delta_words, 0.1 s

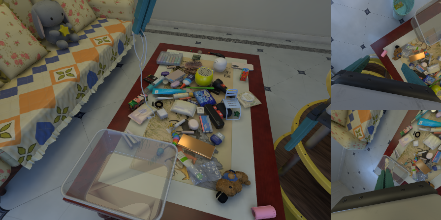R -72 203 496, -38 92 -12, 78 39 48, 3. L 294 323 157, 0 100 0, -50 0 87, 110. Camera 1243, 0 72 69, 100 0 0

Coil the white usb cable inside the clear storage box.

R left 11 up 6 near 29 tipnear 5 cw 11 close 3 L right 0 tipaway 0
